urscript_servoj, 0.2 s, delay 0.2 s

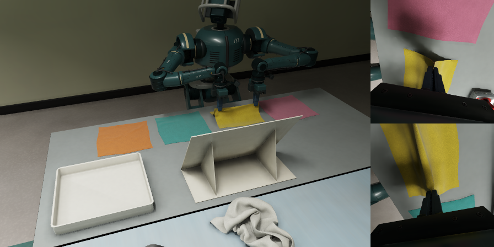R joints 77 37 -78 122 82 -98 -6, 360 -109 69, 2 0 -100, 100 -1 2, 2. L joints 86 35 -89 121 -94 91 -5, 363 91 70, 3 0 -100, 100 -1 3, 2. Torso joints 255. Base. Camera 1619 -577 807, -83 19 -53, 24 97 -2
servoj([1.3393, 0.6531, -1.3673, 2.1370, 1.4270, -1.7158, -0.1099]) # right
rq_move(250) # right
servoj([1.5072, 0.6070, -1.5465, 2.1040, -1.6467, 1.5830, -0.0891]) # left
rq_move(250) # left
set_torso([0.255])
set_base([0.000, 0.000, 0.0000])

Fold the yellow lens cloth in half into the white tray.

servoj([1.4511, 0.6481, -1.3282, 2.1461, 1.5397, -1.7625, -0.0833]) # right
rq_move(253) # right
servoj([1.6096, 0.6038, -1.4985, 2.1106, -1.5400, 1.6348, -0.0766]) # left
rq_move(255) # left
set_base([0.000, 0.000, 0.0001])
